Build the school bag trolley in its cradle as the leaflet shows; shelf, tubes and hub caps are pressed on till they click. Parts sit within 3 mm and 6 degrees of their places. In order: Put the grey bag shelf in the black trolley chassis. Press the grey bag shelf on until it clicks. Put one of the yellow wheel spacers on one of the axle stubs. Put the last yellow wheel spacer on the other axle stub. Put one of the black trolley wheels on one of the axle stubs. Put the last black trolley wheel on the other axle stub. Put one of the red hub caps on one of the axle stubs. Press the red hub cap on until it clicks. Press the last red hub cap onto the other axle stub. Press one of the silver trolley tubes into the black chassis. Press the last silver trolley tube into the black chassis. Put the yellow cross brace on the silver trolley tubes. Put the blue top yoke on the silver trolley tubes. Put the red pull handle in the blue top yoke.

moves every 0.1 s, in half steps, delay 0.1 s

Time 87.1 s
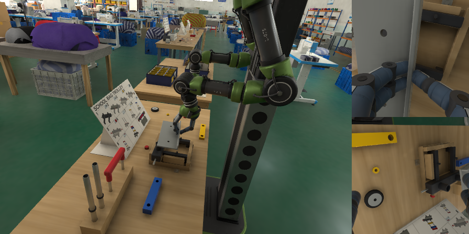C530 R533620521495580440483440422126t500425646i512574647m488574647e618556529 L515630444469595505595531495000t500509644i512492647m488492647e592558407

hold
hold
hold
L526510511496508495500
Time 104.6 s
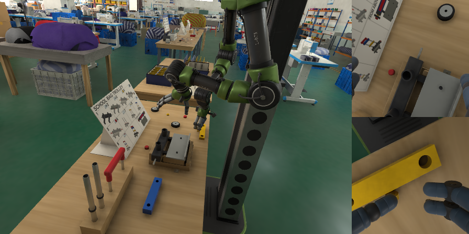C530 R548665506491598485451483414029t500477629i512523630m488522631e584566563 L505616471470587538595528512126t500575646i512426647m488426647e582563410

R499522502
R496514502
R493506503
R492502505
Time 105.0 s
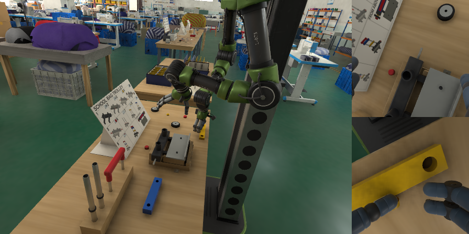C530 R548669506491598485451483414029t500477629i512523630m488522631e583566561 L505616471470587538595528512126t500575646i512426647m488426647e582563410

R490500506
R489500507
R489498507t500499501
R489498507
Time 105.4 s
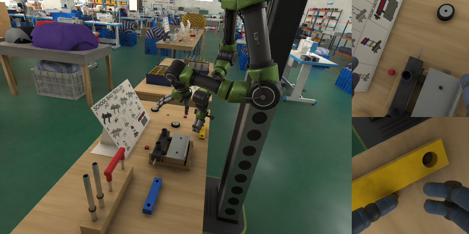C530 R546669507491598485451483414029t500477629i512523630m488522631e584567561 L505616471470587538595528512126t500575646i512426647m488426647e582563410

R489496507
R492490514504500498500
R497484521510498494500
R500486535517494491500
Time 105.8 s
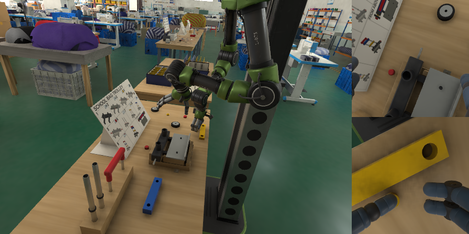C530 R544669508492599485451483414029t500476630i512523630m488522631e585566560 L505616471470587538595528512126t500575646i512426647m488426647e582563410

R503492541521492489500
R503498534517492491500
hold
hold
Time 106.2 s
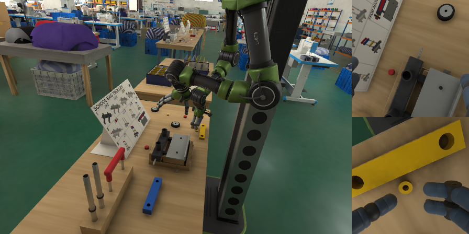C530 R545667514497600494454493412029t500476630i512523630m488522631e586567558 L505616471470587538595528512126t500575646i512426647m488426647e582563410

hold
hold
R504510500501486498500
R507518500503476499500
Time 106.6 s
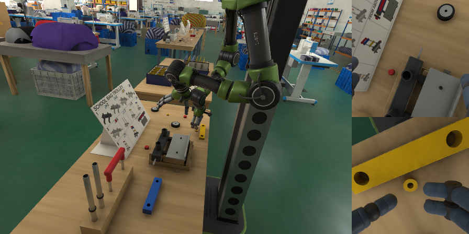C530 R545667515498600496455495411029t500476630i512523630m488522631e586567558 L505616471470587538595528512126t500575646i512426647m488426647e582563410

R505530499503476499500
R504536498
R501534498
R501528498
